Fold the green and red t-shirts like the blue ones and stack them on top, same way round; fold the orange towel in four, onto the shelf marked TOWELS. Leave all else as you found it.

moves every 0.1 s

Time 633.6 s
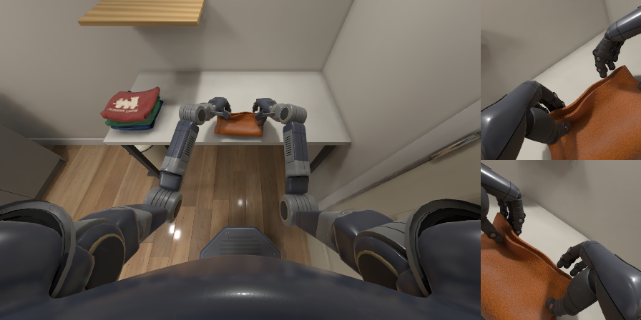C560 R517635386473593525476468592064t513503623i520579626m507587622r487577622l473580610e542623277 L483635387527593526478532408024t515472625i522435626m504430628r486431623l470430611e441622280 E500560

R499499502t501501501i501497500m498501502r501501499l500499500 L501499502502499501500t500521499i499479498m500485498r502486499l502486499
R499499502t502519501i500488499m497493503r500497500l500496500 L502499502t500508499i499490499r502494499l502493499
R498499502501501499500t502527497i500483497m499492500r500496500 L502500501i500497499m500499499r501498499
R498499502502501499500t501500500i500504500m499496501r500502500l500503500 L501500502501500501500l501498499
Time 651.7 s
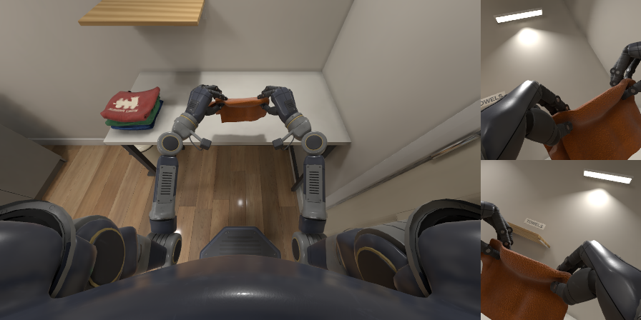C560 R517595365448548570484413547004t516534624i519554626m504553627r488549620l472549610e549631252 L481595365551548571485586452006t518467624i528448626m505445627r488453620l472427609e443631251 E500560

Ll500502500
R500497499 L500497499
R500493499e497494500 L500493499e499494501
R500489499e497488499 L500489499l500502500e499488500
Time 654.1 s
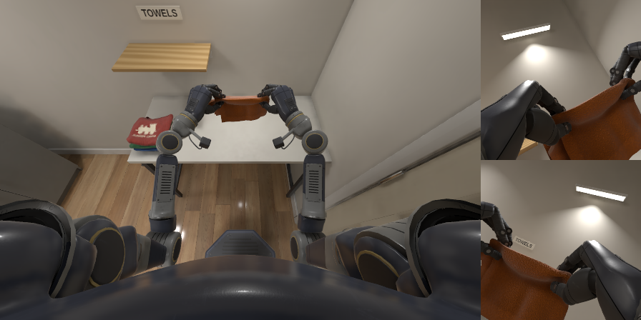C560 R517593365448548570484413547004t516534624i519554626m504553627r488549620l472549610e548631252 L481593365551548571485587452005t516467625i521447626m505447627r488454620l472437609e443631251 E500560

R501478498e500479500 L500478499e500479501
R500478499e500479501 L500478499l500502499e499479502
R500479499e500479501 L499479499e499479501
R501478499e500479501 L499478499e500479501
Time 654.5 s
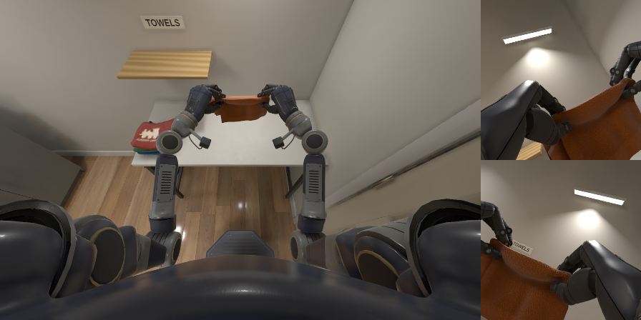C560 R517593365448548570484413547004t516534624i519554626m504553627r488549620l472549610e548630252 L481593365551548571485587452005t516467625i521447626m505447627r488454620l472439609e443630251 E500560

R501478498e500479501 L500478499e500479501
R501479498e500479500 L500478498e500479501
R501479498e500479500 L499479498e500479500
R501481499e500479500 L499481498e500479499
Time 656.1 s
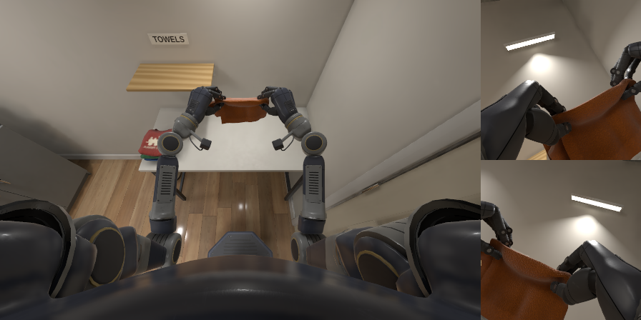C560 R516595365447548570484413547004t516534624i519554626m504553627r488549620l472549610e547631252 L481594365551548571485587452006t516467625i521447626m505447627r488454620l472439609e441631251 E500560

B514530500
B518538500
R495499500500500500500 B521545500
B524550500
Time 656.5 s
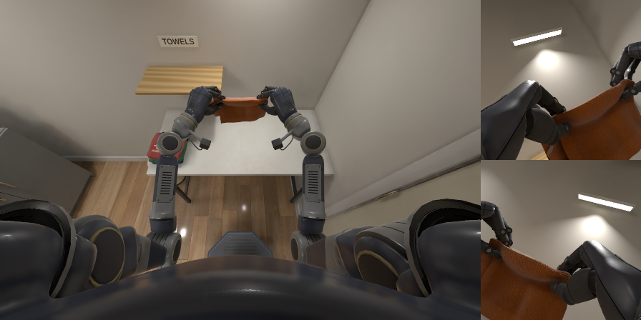C560 R516595366448548570484413547004t516534624i519554626m504553627r488549620l472549610e548631252 L481595366551548571485587452006t516467625i521447626m505447627r488454620l472439609e442631251 E500560

L499499498 B526555500
B528558500
B529561500
B529562500
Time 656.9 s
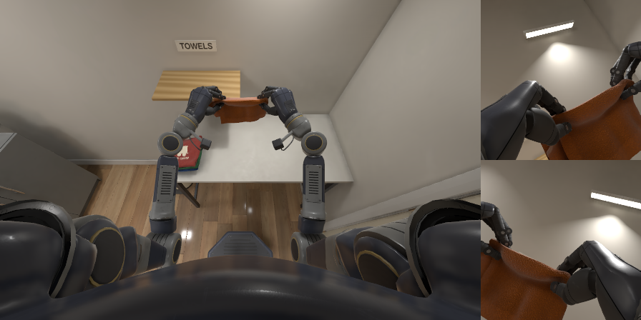C560 R517595365447548570484413547004t516534624i519554626m504553627r488549620l472549610e548631251 L481595365551548571485587452006t516467625i521447626m505447627r488454620l472439609e442631251 E500560

B529561500
B528559500
B527556500
R503499498 B524551500
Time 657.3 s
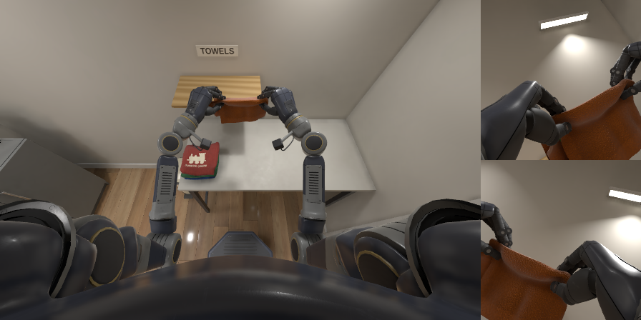C560 R517595365448548570484413547004t516534624i519554626m504553627r488549620l472549610e549631251 L482595365551548571485587452006t516467625i521447626m505447627r488454620l472439609e444631250 E500560

B522545500
B518538500
B515531500
B511522500
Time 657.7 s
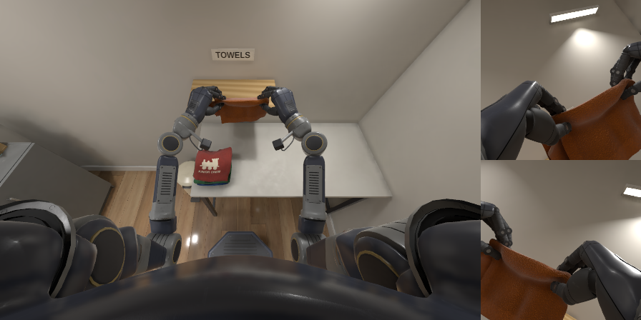C560 R517595365448548570484413547004t516534624i519554626m504553627r488549620l472549610e550631250 L482595365551548571485587452006t516467625i521447626m505447627r488454620l472439609e444631250 E500560

B507514500
hold
hold
R503499498 B500500500
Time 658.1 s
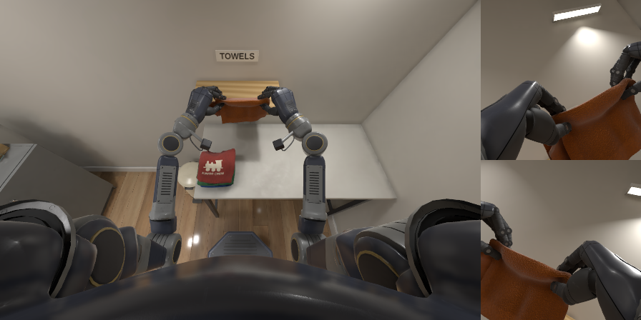C560 R517595365448548570484413547004t516534624i519554626m504553627r488549620l472549610e550631250 L482595365551548571485587452006t516467625i521447626m505447627r488454620l472439609e444631250 E500560

hold
hold
hold
hold
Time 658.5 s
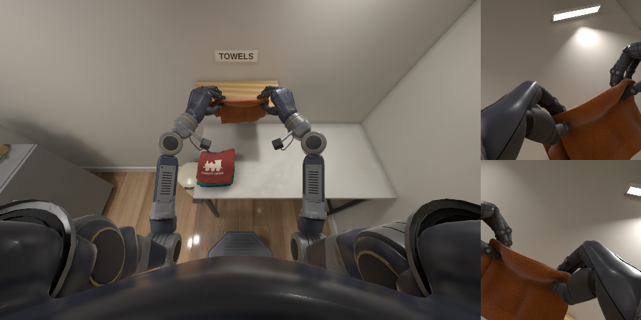C560 R517595366448548570484413547004t516534624i519554626m504553627r488549620l472549610e549631251 L481595365551548571485587452006t516467625i521447626m505447627r488454620l472439609e443631250 E500560

hold
hold
hold
hold
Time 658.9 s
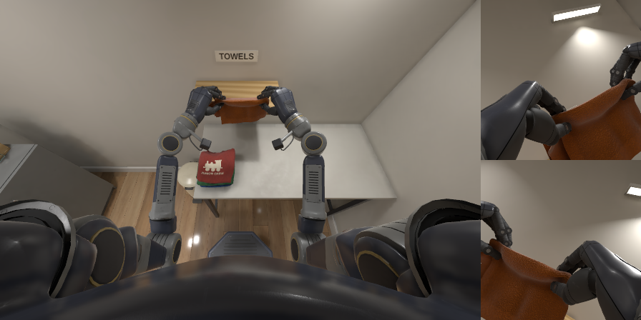C560 R517595365448548570484413547004t516534624i519554626m504553627r488549620l472549610e548631251 L481595365551548571485587452006t516467625i521447626m505447627r488454620l472439609e443631251 E500560

hold
hold
R500499498
hold
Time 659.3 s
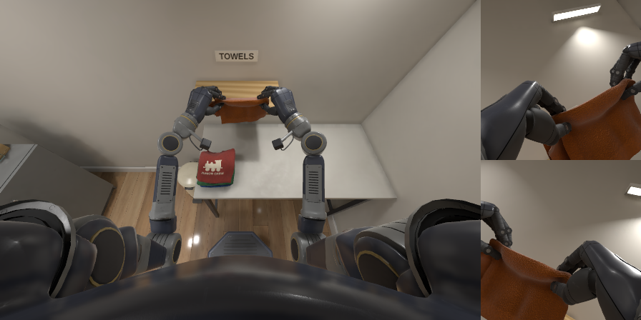C560 R517595365448548570484413547004t516534624i519554626m504553627r488549620l472549610e549631251 L481595365551548571485587452006t516467625i521447626m505447627r488454620l472439609e443631250 E500560

hold
hold
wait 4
R500499502 L500499502
R500498506 L500498506
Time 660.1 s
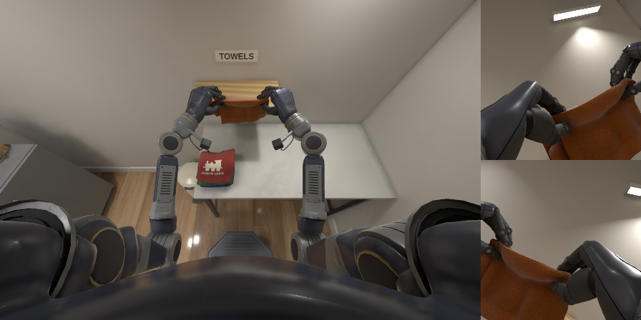C560 R517595366448548570484413547004t516534624i519554626m504553627r488549620l472549610e548631252 L481595366551548571485587452006t516468625i521447626m505447627r488454620l472439609e443631251 E500560

R500497513 L500497513
R500497520 L500497520
R500497526 L499497526501500500500
R500497529501500500500 L499497529
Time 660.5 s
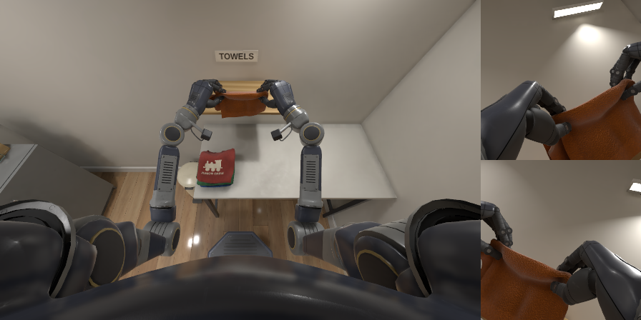C560 R516594375447548570484413547004t516534624i519554626m504553627r488549620l472549610e547630260 L481594374551548571485587453006t516467625i521447626m505447627r488454620l472439609e441630260 E500560

R500497530 L500497529
R500497529501500501500 L500497529
R500497528 L500498529501500500500
R500498529 L500498529
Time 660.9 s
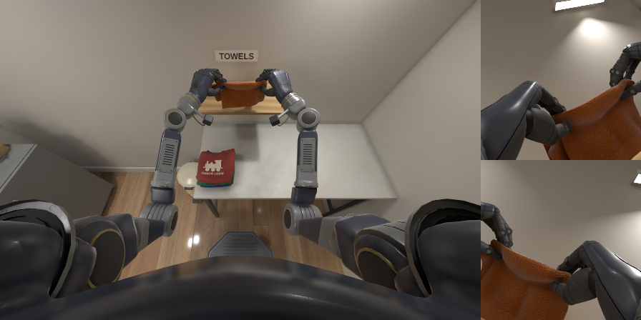C560 R516593388447547570485413546004t516534624i519554626m504553627r488549620l472549610e545626272 L481593388551547572485587453006t516467625i521447626m505447627r488454620l472439609e438626271 E500560

R500498529 L500498529
R501499529501501500500 L499498529
R501499529 L499499529501500499500
R501500529 L500500529
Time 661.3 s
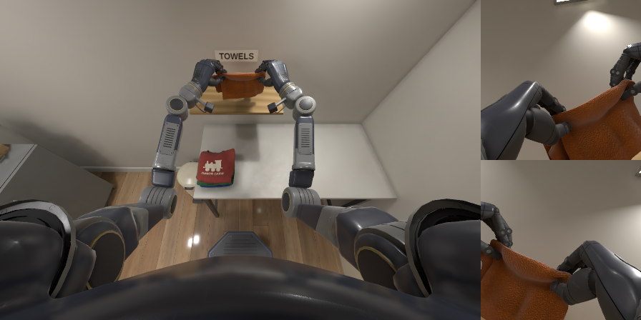C560 R516593401447546571485412546004t516534624i519554626m504553627r488549620l472549610e544620283 L481593401552547572485587454006t516467625i521447626m505447627r488454620l472439609e437620282 E500560

R501500529501500500500 L501500529
R501500529 L500500529501499500500
R501501529 L500501529
R501502529 L500502529
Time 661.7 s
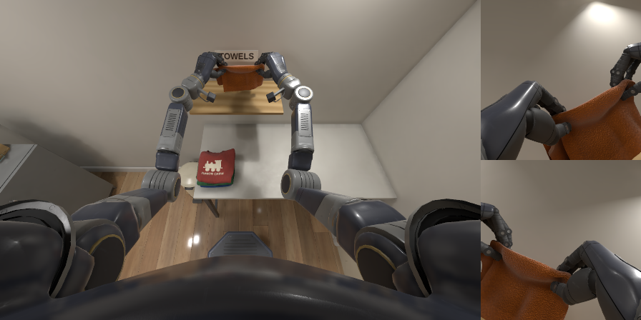C560 R516594415447546571485412545004t516534624i519554626m504553627r488549620l472549610e543612294 L481594415552546572486588454006t516467625i521447626m505447627r488454620l472439609e441613293 E500560

R501503529 L499503529
R501503529501501501500 L499503528501500500500
R500503526 L499503525
R500502521 L499502521
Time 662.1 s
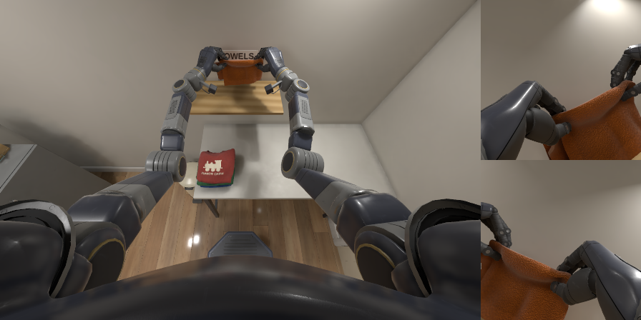C560 R516596428447545572486412545004t516534624i519554627m504553627r488549620l472549610e543600305 L481596428552545572486588455006t516467625i521447626m505447627r488454620l472439609e446602303 E500560

R501501513 L500501514
R501499506 L500500507
R500498501 L500499501
R500498498
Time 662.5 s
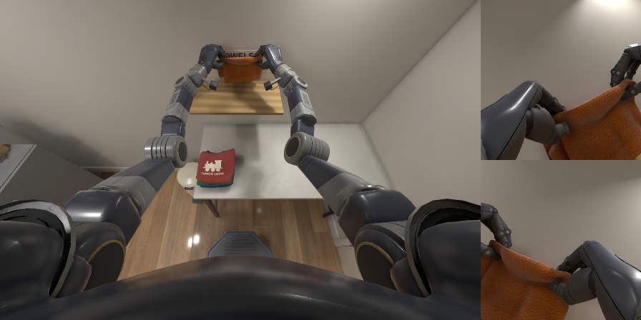C560 R516596433447545572486412545004t516534624i519554626m504553627r488549620l472549610e544593309 L481596433552545572486588455006t516467625i521447626m505447627r488454620l472439609e448594308 E500560

hold
hold
hold
hold
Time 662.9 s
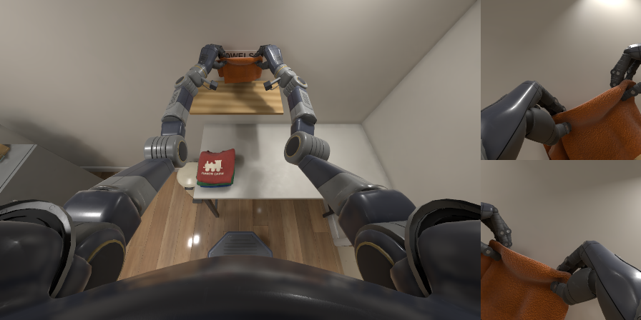C560 R516596433447545572486412545004t516534624i519554626m504553627r488549620l472549610e544593310 L481596433552545572486588455006t516467625i521447626m505447627r488454620l472439609e448594309 E500560

R501498496 L499498496
R501497495 L499498495
hold
R500498496
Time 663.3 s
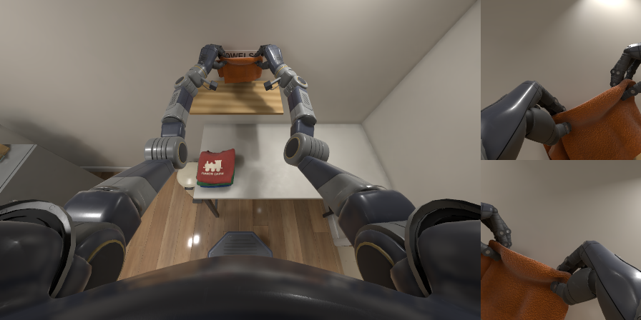C560 R516596433447545572486412545004t516534624i519554627m504553627r488549620l472549610e544594309 L481596433552545572486588455006t516467625i521447626m505447627r488454620l472439609e448595308 E500560

hold
hold
R501500496 L500500496
R501502495 L500501495
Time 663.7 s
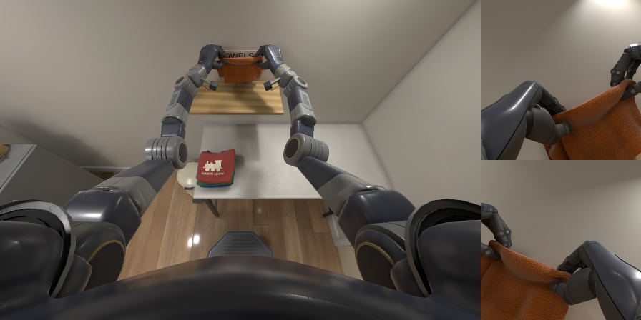C560 R516596433447545572486412545004t516534624i519554627m504553627r488549620l472549610e544594309 L481596432552545572486588455006t516467625i521447626m505447627r488454620l472439609e448595308 E500560

R501504493 L499504493
R500506491 L499506491
R500508489499500499500 L499509489499500501500
R501510489 L500510488
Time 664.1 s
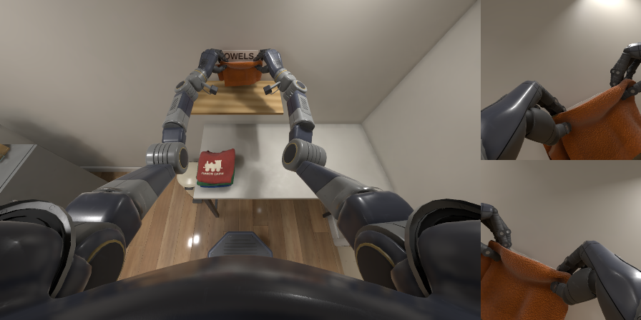C560 R516600430447546572485412545004t516534624i519554627m504553627r488549620l472549610e543598306 L481600430552546572485588454006t516467625i521447626m505447627r488454620l472439609e448599305 E500560

R501510488498500499500 L499510488498500501500
R500510488 L499510489498500500500
R500510488498500500500 L499509488497500501500
R501510488497500499500 L500510488497500501500e493509492
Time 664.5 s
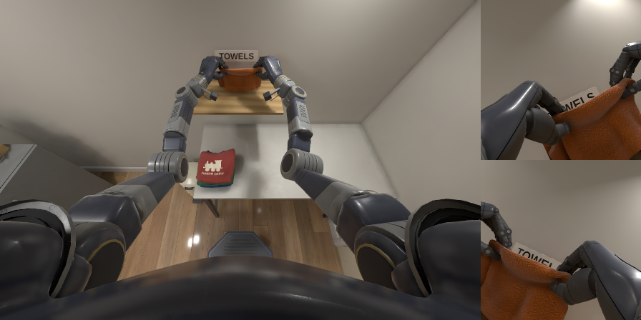C560 R516605426448548570484414548004t516534624i519554626m504553627r488549620l472549610e542604302 L481605426551549570484586451006t516468625i521447626m505447627r488454620l472439609e447604301 E500560

R501509488497500499500 L499510488497500501500
R500509488497499499500 L499509488497500501500
R500509488497499499500 L499509488497500501500
R501509488497500499500 L500510488497500501500
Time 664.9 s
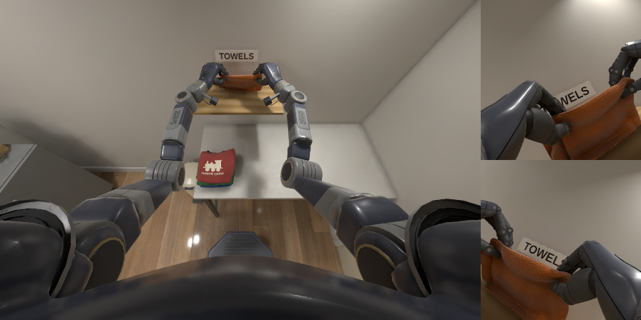C560 R516609421448553567482416552004t516534624i519554626m504553627r488549620l472549610e543608298 L481610421551553568483583447006t516468625i521448626m505447627r488454620l472439609e444609297 E500560

R501510488497500499500 L500510488497500501500
R501510488497500499500 L500509488497500501500
R500510488496500499500 L499509488497500501500
R500510489496500499500t502531487 L499510489496500502500
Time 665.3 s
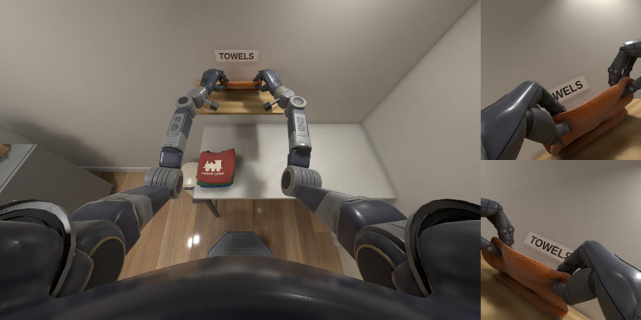C560 R516614417449556565481419555004t516534624i519554626m504553626r488549620l472549610e543612294 L481614417550556566482581444006t516468625i521448626m505447627r488454620l472439609e442613293 E500560

R500509489496500499500 L499510489496500502500
R501510489496500499500 L500510489496500501500
R501510488496500498500 L500510488496500501500
R501509488496500498500m501489495 L500509488496500501500
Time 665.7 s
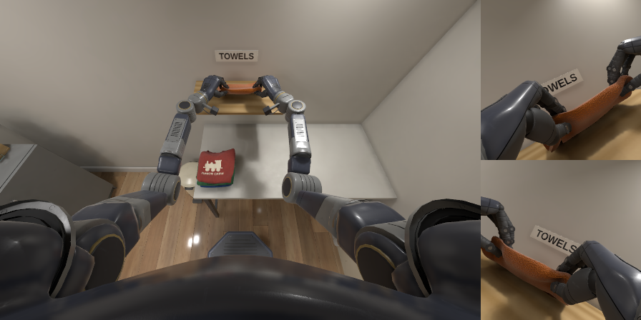C560 R516619413451562561480423561004t516534625i519554626m504553626r488549620l472549610e544616290 L481620412549562562480577439006t516468625i521448626m505447627r488454620l472439609e440616289 E500560

R501509489496500499500 L500509489496500502500t503468487
R501509489496500499500 L499509489495500502500
R500509489495500498500 L499508489495500502500
R500508489495500498500 L499508489495499502500
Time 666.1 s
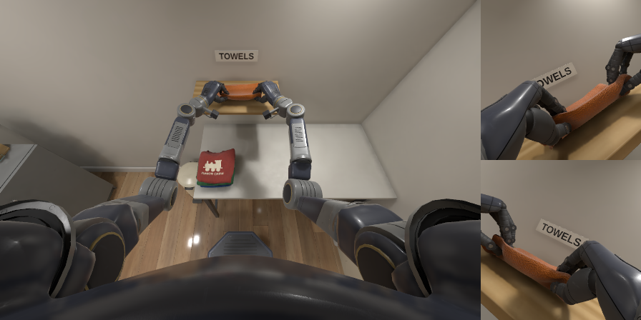C560 R516624408452567557478428566004t516533625i519553626m503552627r488549620l472549610e545618286 L481624408547567557479572434006t516468625i521448626m505447627r488454620l472439609e437618286 E500560

R501507490495500499500 L499507490496499501500
R501506492496500499500 L499506492496500501500
R501504494497500499500 L500504494
R501503496 L499502496498500501500
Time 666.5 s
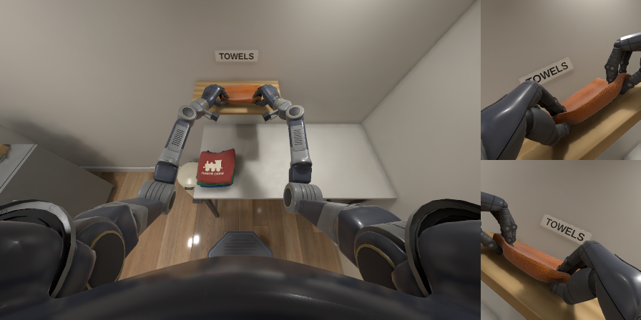C560 R516627405453570553477432570004t516533625i519553626m503552627r488549620l472549610e545620285 L481627405546570554478568430006t516468625i521448626m505447627r488454620l472439609e436619284 E500560

R501502497 L499502497
hold
hold
hold
R500499499t502528489i500483494m501492496r500501500l499502500 L501499499t502471489i499516493m500509495r500498501l500498501
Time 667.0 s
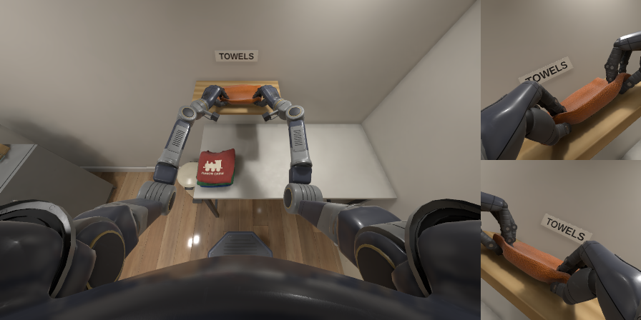C560 R516627405453571553477432570004t516533625i520553626m503552627r488550621l472549610e545620284 L481627405546571554478567429006t516468625i521448626m505447627r488453620l472439609e436619284 E500560

R500497500t500511496i501499499m501505499r500510501l498512501 L502498500t501488496i500500499m499496498r499492501l500494501
R499497500t499492499i501516500m501515499r500521501l499525501 L502497500t499507499i499483501m499482499r499479502l500486501
R499497500t499485499i500521499m501519499r500524501l500523500 L502497500t498514499i497476500m500479498r499476501l500486500
R498497500t498482500i500521499m501516499 L502496500t499517499i497478498m500481498r501482500l501489500
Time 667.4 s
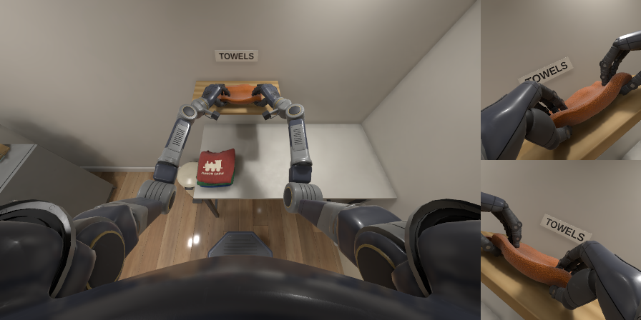C560 R516626405453571553477433570029t515524624i521569626m504568626r488571622l471572610e545620285 L481626405545571553478567429032t515476624i522431627m504429625r487432622l472425610e436619284 E500560

R499497500i500513498m500513499r500509500l502508499 L502496500t500512500m500490499r501489500l501494499
R499497499t500496500i500505499m500507500l501505499 Lt500504500i499495499m500497500r501493500
R499496499m499503500 L501497499i500500501
R499496500i500499500 L501497500i500502501
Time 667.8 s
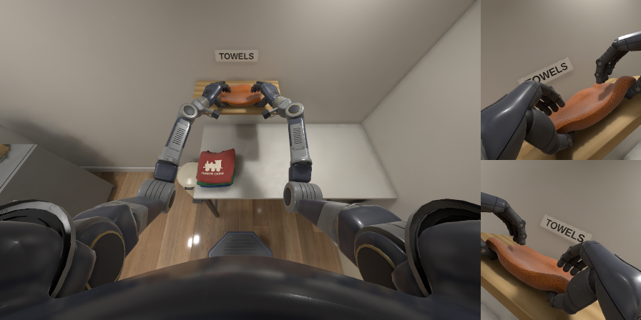C560 R515625406453571553477433570045t515516624i521577625m504577625r488577622l472578609e545619285 L482625406545571553478567429046t515484624i521423626m504423625r488423622l473421609e436618285 E500560

R499497500t500501500 L502496500t500499500
R499498500
R500498499
R500498498
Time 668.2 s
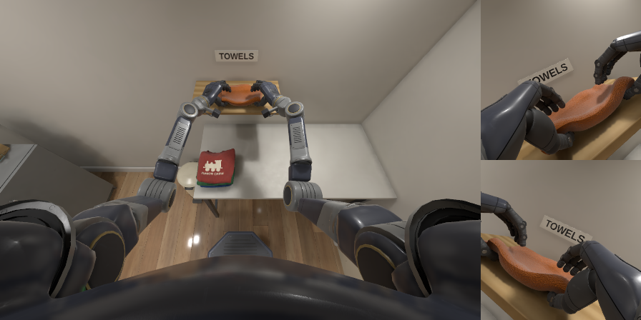C560 R515624406453571553477433570044t515517624i521577625m504577625r488577622l472579609e545619286 L482625406545571553478567429045t515483624i521424626m504423625r488423622l473421609e436618286 E500560

hold
R500499498 L500499497
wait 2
L500499499
hold
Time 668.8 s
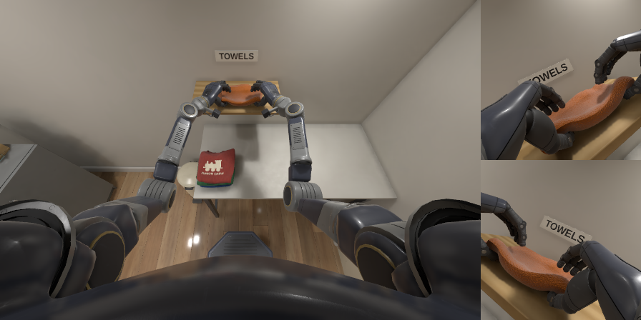C560 R515624406453571553477433570044t515517624i521577625m504577625r488577622l472579609e545619285 L482625406545571553478567429045t515483624i521424626m504423625r488423622l473421609e436618285 E500560

hold
R500499499 L501499499
hold
R500499499
L500498499
hold
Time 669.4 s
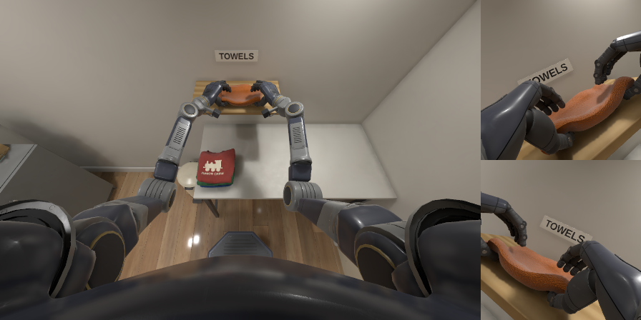C560 R515624406453571553477433570044t515517624i521577625m504577625r488577622l472579609e545619286 L482625406545571553478567429045t515483624i521424626m504423625r488423622l473421609e436618286 E500560

L500499499
hold
R500499496 L500499496
R501499493 L500498492e496501497
R501499487 L499499486
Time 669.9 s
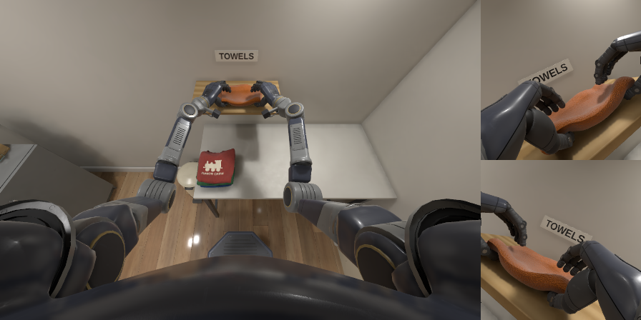C560 R515624405453571553477433570044t515517624i521577625m504577625r488577622l472579609e545620284 L482625405545571553478567429045t515483624i521424626m504423625r488423622l473421609e436618285 E500560

R501498482 L499498482
R502498477 L499497478
R503497475 L498496475
R503495476 L498495475
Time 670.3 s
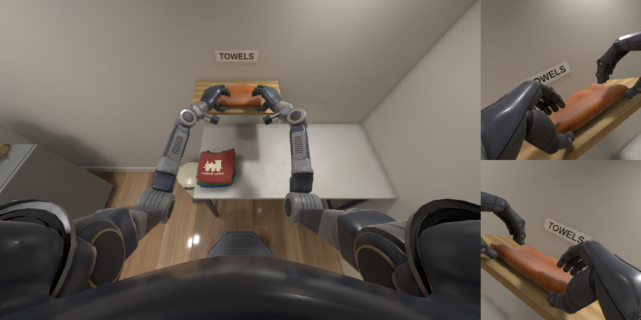C560 R516624396453571553477433570044t515517624i521577625m504577625r488577622l472579609e546624277 L481624396545571553478567429045t515483624i521424626m504423625r488423622l473421609e435623277 E500560

R502493476 L498493476
R502492476 L498492476
R503491477 L497491476
R504491477501500500500 L497490477501501500500
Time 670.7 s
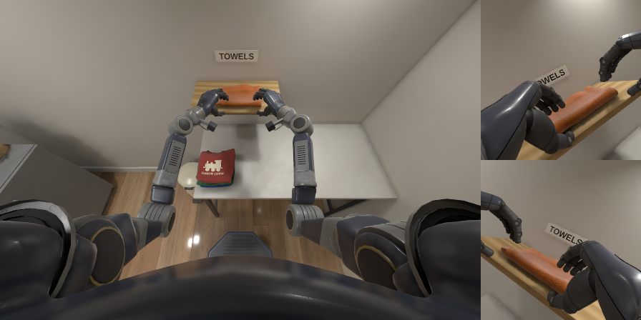C560 R517620387453571553477433570044t515517624i521577625m504577625r488577622l472579609e547627269 L480621386545571553478567429045t515483624i521424626m504423625r488423622l473421609e437626269 E500560

R504491476502500501500 L496490477502501499500
R504491476503499501500 L495491477503500499500
R505491477503499501500 L495491476504500499500
R506491477503500501500 L495490477503500499500
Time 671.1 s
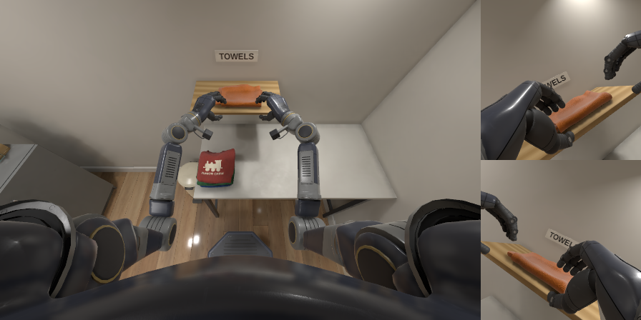C560 R519617377452568555478430567044t515517624i521577625m504577625r488577622l472579609e548630261 L478617377546568556479570432045t515483624i521424626m504423625r488423622l473421609e438629260 E500560

R506491478503500501500 L495490478503500499500
R506491480503500501500 L494491480503500499500
R505492483503500501500 L494492483503500499500
R503494488502500501500 L496494488
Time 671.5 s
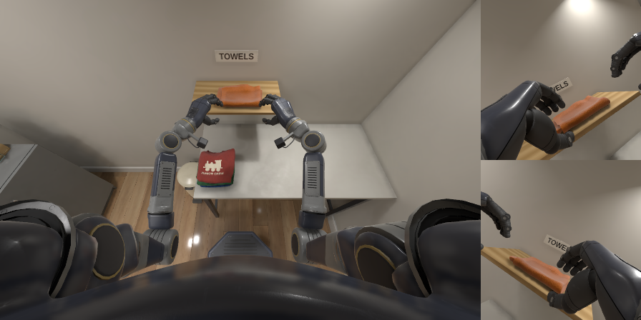C560 R521613369452565559479426564044t515517624i521577625m504577625r488577622l472579609e549631253 L476613369547565560480574436045t515483624i521424626m504423625r488423622l473421609e441631252 E500560

R502496492 L498497492
hold
L500499499
hold
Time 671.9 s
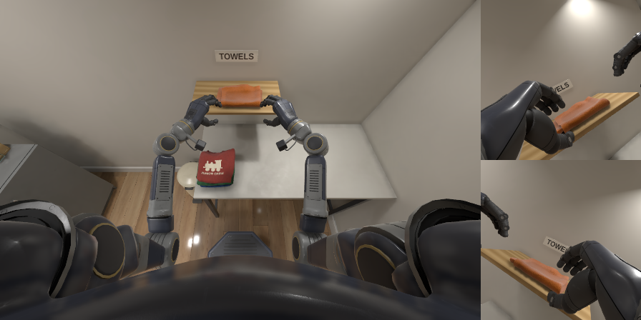C560 R522612367451564559479426564044t515517624i521577625m504577625r488577622l472579609e550631252 L475612367547565560480574436045t515483624i521424626m504423625r488423622l473421609e442631251 E500560

hold
L497500499502501500500
L492500501503501500500
L484501505504502500500
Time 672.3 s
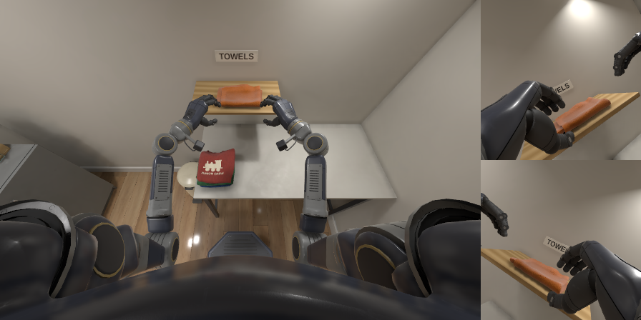C560 R522612367451564559479426564044t515517624i521577625m504577625r488577622l472579609e549631252 L474612367548564561479575438045t515483624i521424626m504423625r488423622l473421609e441631251 E500560

L477502508506503500500
L472503511508503499500
L470504513509504499500
L469504515509504500500
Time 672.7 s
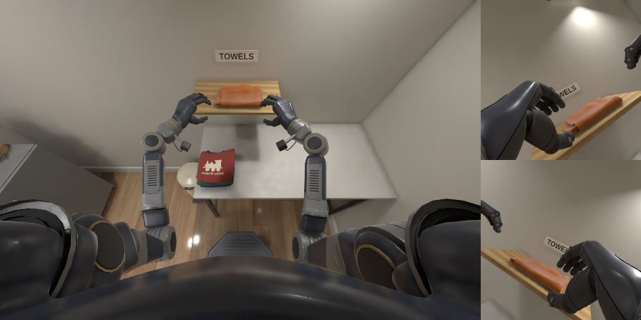C560 R522612367451564559479426564044t515517624i521577625m504577625r488577622l472579609e550631252 L464613372551558564477581446045t515483624i521424626m504423625r488423622l473421609e439630255 E500560

L470504516509504500500
L471504517508503499500
L472505518507502499500
L474506519507502499500
